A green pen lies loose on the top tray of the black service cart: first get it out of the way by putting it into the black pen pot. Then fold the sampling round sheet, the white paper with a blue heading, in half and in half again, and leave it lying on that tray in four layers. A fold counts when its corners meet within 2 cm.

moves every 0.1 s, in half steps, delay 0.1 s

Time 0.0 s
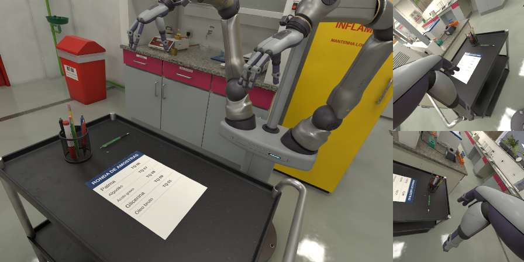C531 R460542465500600501411500455105t516488636i528615637m506616638r482616634 L551544405499600500590501545106t517512636i528385637m506384638r482384634

hold
Rm500498500
Rm500480500r501490502
Rm500458495r504459498
Rm500436476r506431479
Rm500441461r505431459
Rr503458464
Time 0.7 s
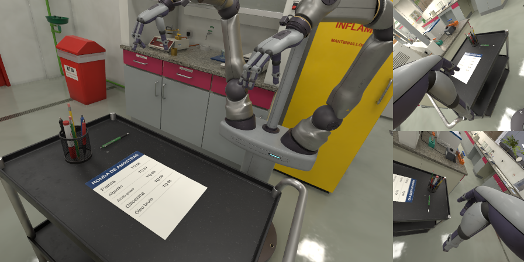C531 R460542465500600501411500455078t516488636i528615637m505551618r488549617 L551544405499600500590501545106t517512636i528385637m505384638r482384634

Rr501482473
Rr500495488
Ri500499500r500497492
R493518487500508497500t500506501i499494501
R481544465500522492500t500511501i499488501
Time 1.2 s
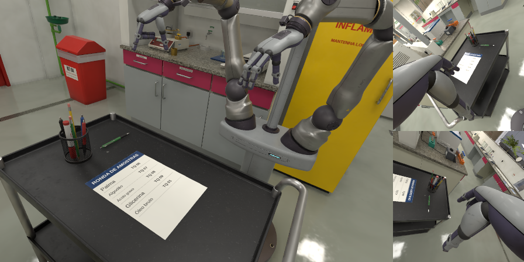C531 R459545463502600500409502459066t517491636i528611638m506537599r489531589 L551544405499600500590501545106t517512636i528385637m505384638r482384634

R473562453500530489500t500512501i499486501
R472566454500532492500t500512500i499489500
R472566454498534493500t500510499i499490497
R473566455500534494500t500510493i499490490
R476566458500534494500t500512484i499488481
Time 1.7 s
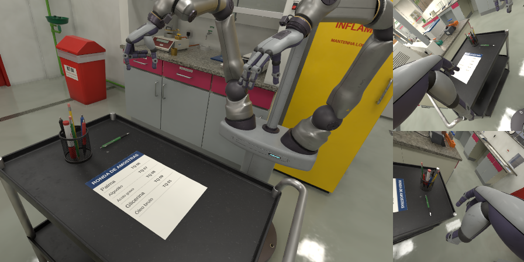C531 R452563450510599498401510489037t517510634i526591633m505537599r489531588 L551544405499600500590501545106t517512636i528385637m506384638r482384634

R478566459498534496500t500513481i499488479
R476566461499534499500t500511485i499489485
R479566464500534500500t500510490i499490493
R481566465499534501500t500501498i500499497m500499499
R482566466499534501500t500510497i499491495m500498496r500499496
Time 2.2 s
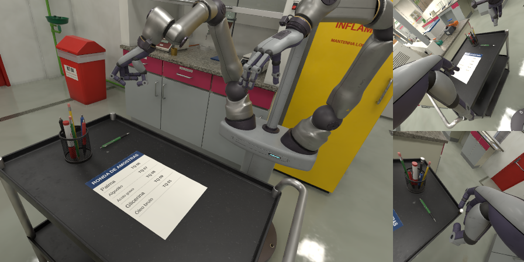C531 R446580441510599494402511519015t517525615i525577614m506537599r489531588 L551544405499600500590501545106t517512636i528385637m506384638r482384634

R482566469499532504500t500503499i500498500m500500499r500500499
R484566471499532507500t500508498i499493498m500499498r500500498
R487568473499534507500t500498499i500502502m500501502r500501502
R488568478497534509500r500500502
R488568480497532509500t500497500
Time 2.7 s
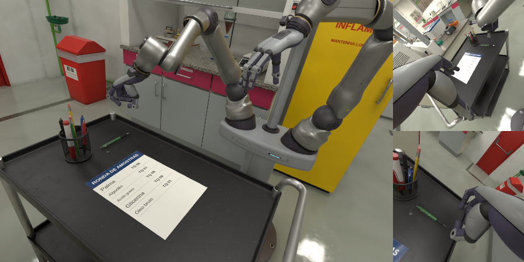C531 R442598433503600491413507548010t517528613i525574613m505536598r489531587 L551544405499600500590501545106t517512636i528385637m505384638r482384634

R490566482496530510500i500501501
R493560485496528510500
R496554490496526510500
R497536494499516507500
R499514499500506503500
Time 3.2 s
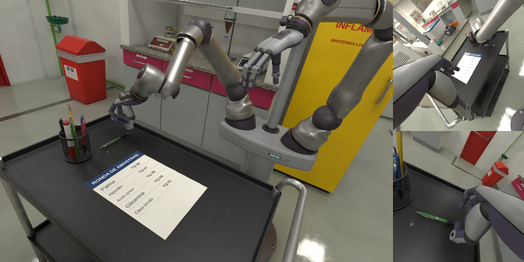C531 R440613430492599489426502567011t517527613i525575614m506536598r489530588 L551544405499600500590501545106t517512636i528385637m506384638r482384634

hold
hold
R500502500
R503520506
R506536511500502500500
R504540507
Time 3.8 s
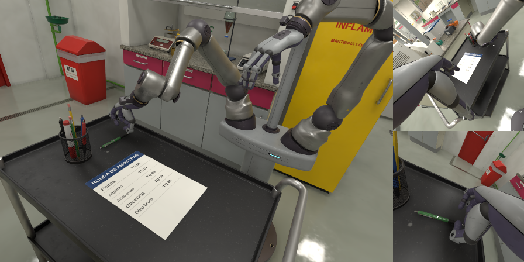C531 R440618431492599489427501568011t517527613i525575614m505536598r489530588 L551544405499600500590501545106t517512636i528385637m506384638r482384634

R500536503
R500530503
R500522500
R501514499
hold
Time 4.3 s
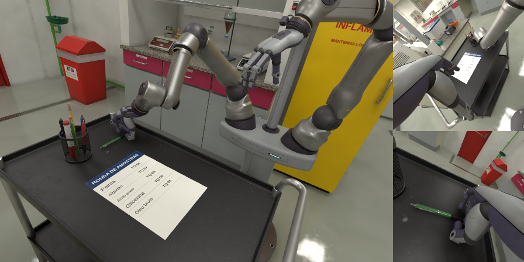C531 R440625431492599489427501568011t517527613i525575614m505536598r489530588 L551544405499600500590501545106t517512636i528385637m506384638r482384634

R500500500
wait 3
R500502500
hold
R500504500
hold
